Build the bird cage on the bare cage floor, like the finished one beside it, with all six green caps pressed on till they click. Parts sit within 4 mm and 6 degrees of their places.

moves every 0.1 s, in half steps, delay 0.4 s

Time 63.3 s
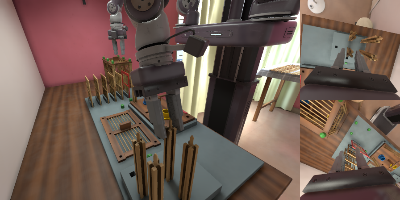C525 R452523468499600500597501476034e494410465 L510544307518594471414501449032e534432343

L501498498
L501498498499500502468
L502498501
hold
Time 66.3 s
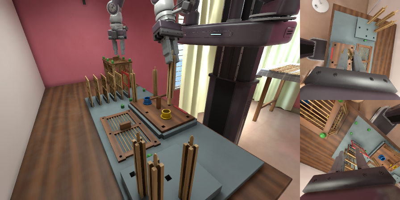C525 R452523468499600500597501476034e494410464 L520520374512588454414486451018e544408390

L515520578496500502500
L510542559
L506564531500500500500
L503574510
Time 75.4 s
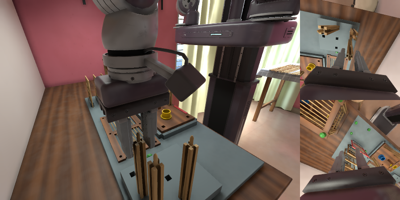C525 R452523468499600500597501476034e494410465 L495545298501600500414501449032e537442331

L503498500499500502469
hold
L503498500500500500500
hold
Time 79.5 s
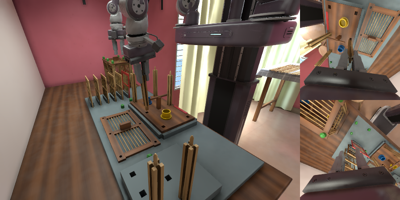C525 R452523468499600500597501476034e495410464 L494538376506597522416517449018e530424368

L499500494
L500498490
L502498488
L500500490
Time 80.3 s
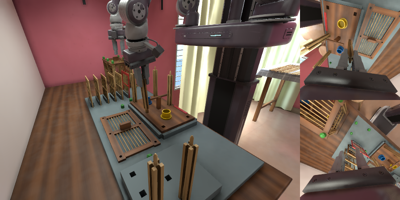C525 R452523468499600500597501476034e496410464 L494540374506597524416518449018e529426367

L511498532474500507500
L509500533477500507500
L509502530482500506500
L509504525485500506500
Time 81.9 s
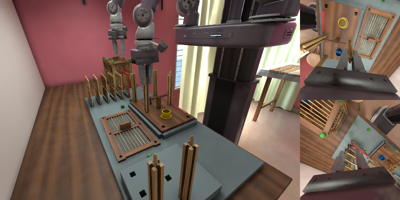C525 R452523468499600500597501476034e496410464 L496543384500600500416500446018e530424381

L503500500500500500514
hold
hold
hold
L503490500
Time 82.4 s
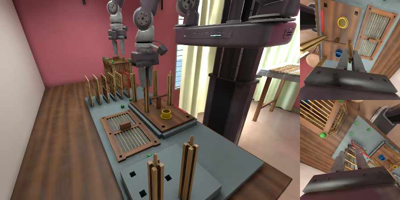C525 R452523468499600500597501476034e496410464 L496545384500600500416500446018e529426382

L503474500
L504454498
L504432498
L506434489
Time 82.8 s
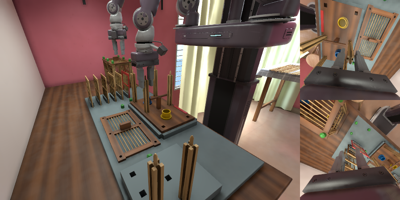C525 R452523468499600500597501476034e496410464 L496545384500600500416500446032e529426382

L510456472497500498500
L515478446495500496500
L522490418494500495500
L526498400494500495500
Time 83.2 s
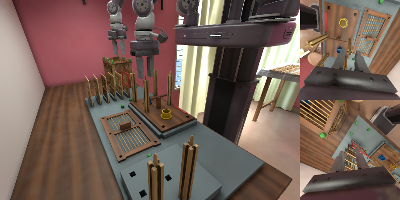C525 R452523468499600500597501476034e496410464 L496536384500600500416500446032e533419381

L527500392492502497500
L529500390491502495500
L529500393491500495500
L528500394491500495500
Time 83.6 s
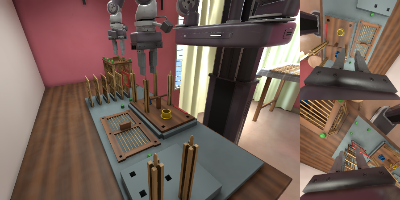C525 R452523468499600500597501476034e496410464 L499530370502600497416500446032e536414375

L527500392489502494500
L527500392489502494500
L527500392491500495500
L529500393491500495500
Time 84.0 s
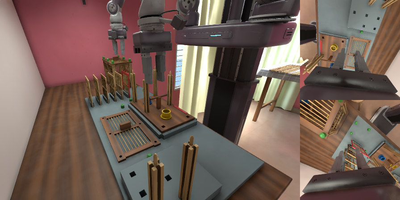C525 R452523468499600500597501476034e496410464 L505530347505600492415500447032e538414363

L527500392491502495500
L526502393491502495500
L526502400491500495500
L519506421492500497500
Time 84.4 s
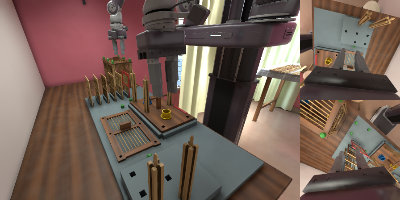C525 R452523468499600500597501476034e496410464 L510530324509599486415501448032e541416351

L513514452494500498500
L507516478
L502512494
L502508501
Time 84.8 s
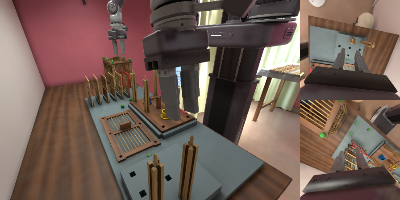C525 R452523468499600500597501476034e496410464 L515531302513597481415501448032e544421340

hold
hold
hold
hold
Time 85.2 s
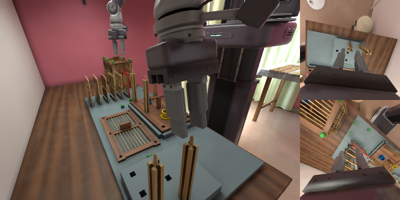C525 R452523468499600500597501476034e496410464 L516534297513597480415501448032e544424336

hold
L502510497499502502500
L502524494497502500500
L505536491
L507544491
L509538492
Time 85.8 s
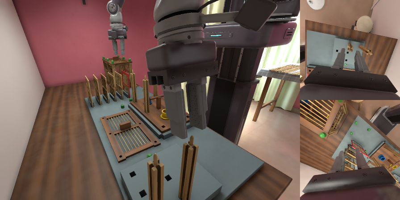C525 R452523468499600500597501476034e496410464 L516534297513597479415501448032e544425336

L507524495
L504512498
L503506500
L503502500
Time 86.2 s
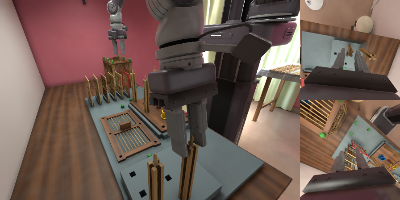C525 R452523468499600500597501476034e496410464 L517543295513597478414500449032e542430334

hold
hold
L502498501500500500468
hold
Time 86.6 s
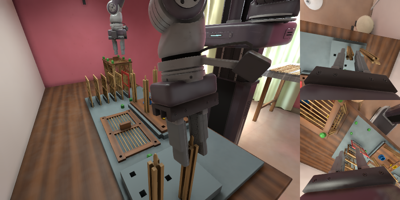C525 R452523468499600500597501476034e496410464 L517546295513597478414500449032e541433333

hold
hold
hold
hold
L503484500
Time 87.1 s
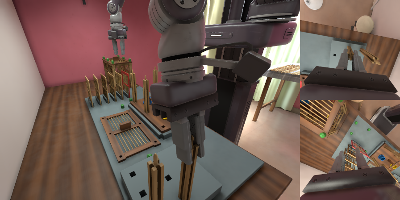C525 R452523468499600500597501476034e496410464 L517546295513597478414500449017e541433333

L503468500
L503454500
L503448505
L506458525500500497500
L511476550499500494500
L514488575499500494500
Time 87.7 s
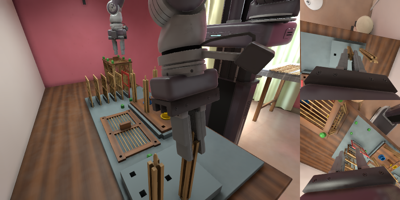C525 R452523468499600500597501476034e496410464 L517543295513597478414500449018e542431333

L516492592499500492500
L519492602497500490500
L520494603499500492500
L520496603499500492500
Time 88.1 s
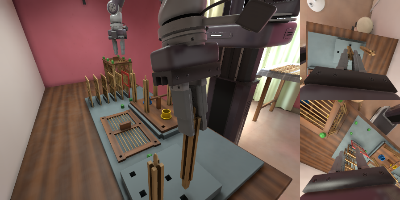C525 R452523468499600500597501476034e496410464 L518535300515596477414501449018e544423338

L520496603500498490500
L520494603500498490500
L522496601500500490500
L520494600499500492500
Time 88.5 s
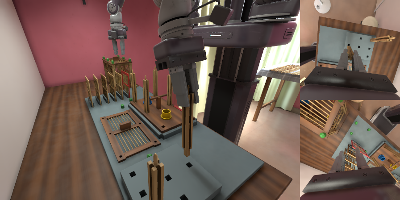C525 R452523468499600500597501476034e496410464 L522533321520595475414505449018e542418351

L520494603499500492500
L520496603500498490500
L518498599500498490500
L518502583499500492500
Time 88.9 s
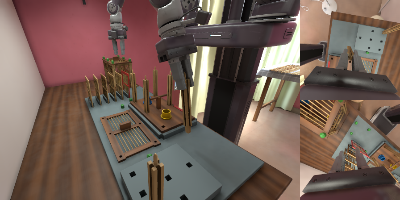C525 R452523468499600500597501476034e496410464 L526532343526593473415510449018e539415365

L515506565499500494500
L509516537
L504524514
L503520500
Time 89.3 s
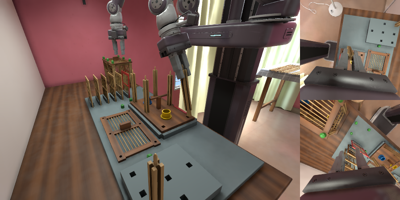C525 R452523468499600500597501476034e496411464 L529531365532590471415514448018e538415380

L501510498
L503504500
hold
hold
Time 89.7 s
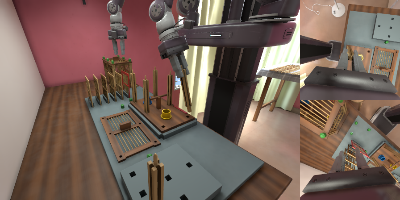C525 R452523468499600500597501476034e496410464 L531534374535589471416516448018e536418387

hold
hold
L503506500501498498500
L503514500
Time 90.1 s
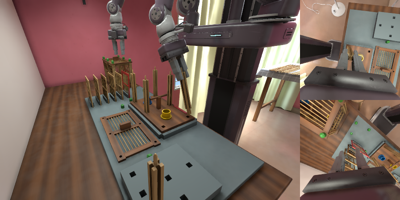C525 R452523468499600500597501476034e496410464 L531536374535589471416516448018e535419387

L503514500
L503512500
L503508500
L503506500
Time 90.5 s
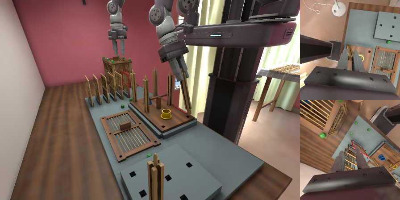C525 R452523468499600500597501476034e496410464 L531537374536589472416517448018e535420387

L499502502
L493500502
L492500501
L493500502
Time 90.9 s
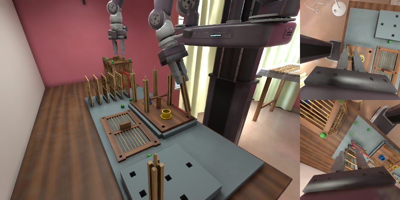C525 R452523468499600500597501476034e496410464 L531539374536589472416517448018e533422387

L496500502500500503500
L501502498501500506500
L515502494504500514500
L527502491505500522500
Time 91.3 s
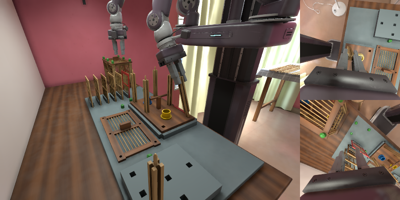C525 R452523468499600500597501476034e496410464 L529540375536589471417517448018e533423387

Re500502500 L534500489506500525500e523470490
L534500489504500524500
L530500491504500521500
L525502494503500515500
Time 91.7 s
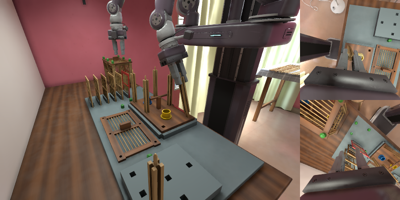C525 R452523468499600500597501476034e496411464 L531540374531591473416513448018e534422387

L517502498501500508500
L508500499500500503500
hold
hold
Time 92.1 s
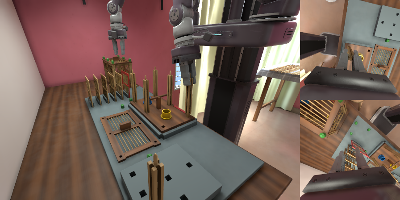C525 R452523468499600500597501476034e496411464 L537541373516596477415502448018e540417384

L504506498
L504514498
L504516498
L503516500
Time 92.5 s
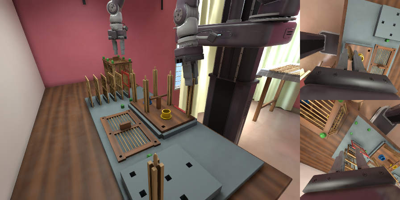C525 R452523468499600500597501476034e496411464 L539541373513597478414500448018e542416384

hold
hold
hold
hold
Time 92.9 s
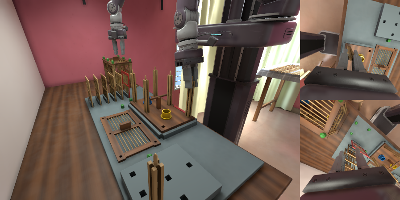C525 R452523468499600500597501476034e496411464 L539544372513597478414500448018e541419384

L503500500500500500514
hold
L501500498
hold
L503492500
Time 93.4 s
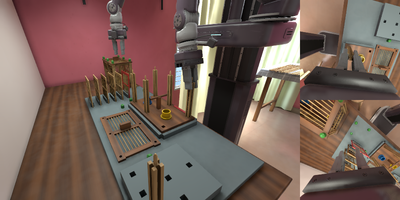C525 R452523468499600500597501476034e496411464 L539545373513597478414500448019e541420384

L502478504
L498458509
L493436512
L492436504
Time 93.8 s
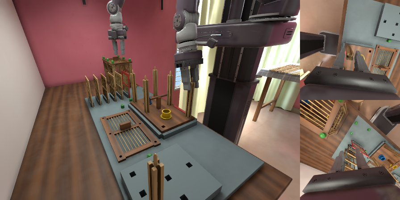C525 R452523468499600500597501476034e496411464 L539545372513597478414500448032e541420384

L492456484
L485476455503500500500
L473488425
L467496407503500502500
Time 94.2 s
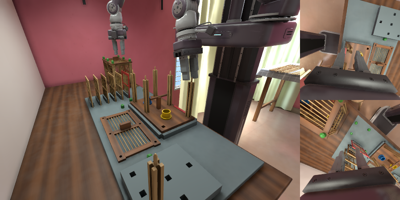C525 R452523468499600500597501476034e496411464 L537534374512597478414499448032e544412385

L465498403
L463498405502500501500
L463498405502500501500
L463498402502500504500
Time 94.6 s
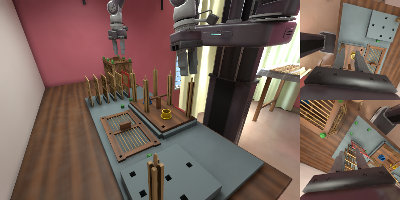C525 R452523468499600500597501476034e496411464 L532530363513597480414500448032e546407377

L463500402502500504500
L462500401
L462498401500502503500
L462498401502502504500
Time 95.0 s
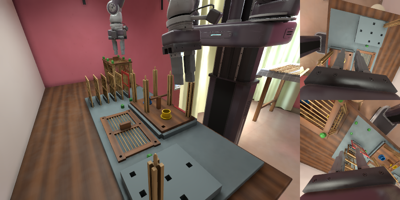C525 R452523468499600500597501476034e496411464 L525530345512598483415501448032e544409362

L465500403502500504500
L463500402502500504500
L462500403
L463500405502500501500
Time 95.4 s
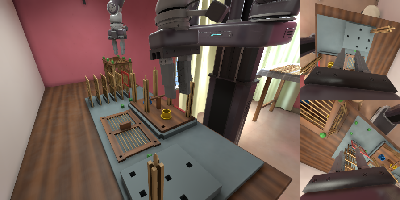C525 R452523468499600500597501476034e496411464 L516530324510598485414501448032e543414349

L467502413503500502500
L473508430
L487516459
L494516482
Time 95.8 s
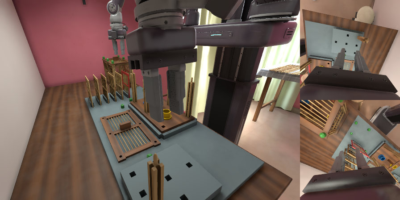C525 R452523468499600500597501476034e496411464 L507530300508599488414501448032e542423338

L499512494
L501506498
hold
hold
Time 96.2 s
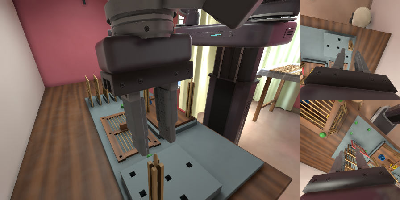C525 R452523468499600500597501476034e496411464 L502533288508599490414501448032e541434330

hold
hold
hold
hold
L503510500
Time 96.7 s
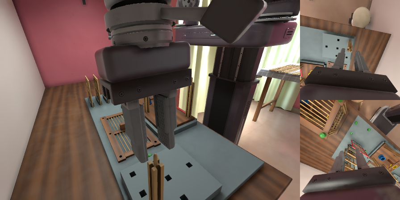C525 R452523468499600500597501476034e496411464 L501534287508599489414501448032e540436330

L503524500
L502538497
L504544495
L505538497
L505526497
L502514497
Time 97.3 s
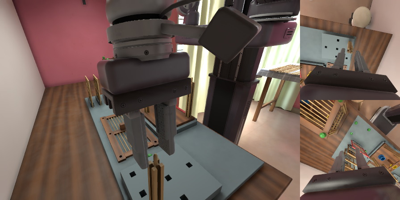C525 R452523468499600500597501476034e496411464 L502538287508599489414501448032e540438329

L503506500
hold
hold
L502498501502500501469
